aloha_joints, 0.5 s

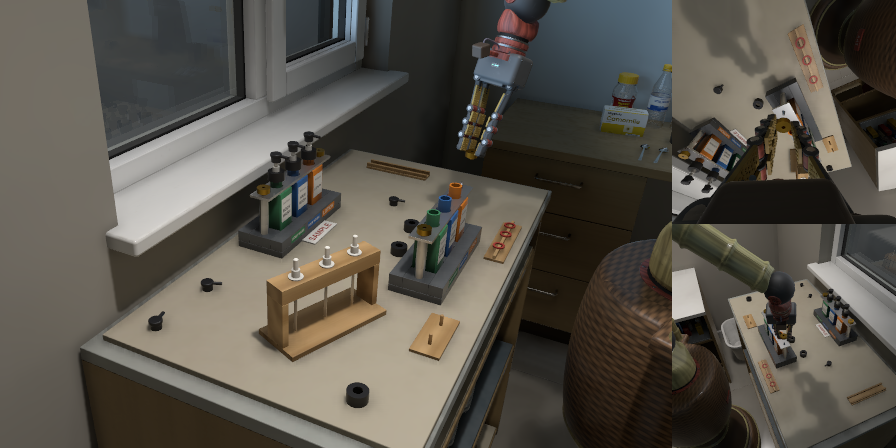R joints 2 -8 25 111 25 55 75, 459 81 218, 1 34 -94, -100 3 0, 23. Torso joints 165. Base. Camera -242 1075 655, 66 -59 -47, -66 -75 3
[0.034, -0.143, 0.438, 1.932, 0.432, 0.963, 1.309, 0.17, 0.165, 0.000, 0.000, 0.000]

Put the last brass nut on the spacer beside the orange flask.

[0.034, -0.120, 0.417, 1.951, 0.433, 0.953, 1.301, 0.11, 0.165, 0.000, 0.000, 0.000]
